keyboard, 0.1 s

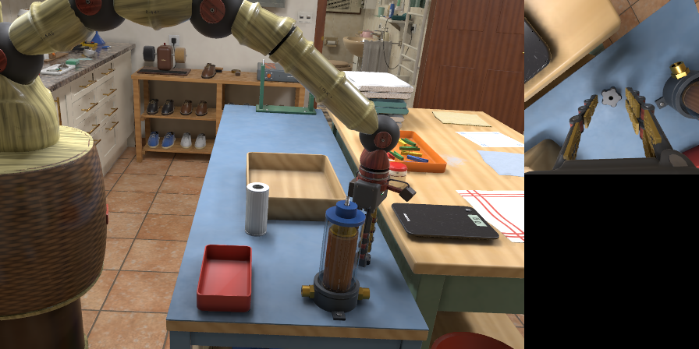R 261 559 958, 0 100 0, -52 0 -85, 58. Base. Camera 597, 2 37 93, 100 -5 0

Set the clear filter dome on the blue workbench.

> r19
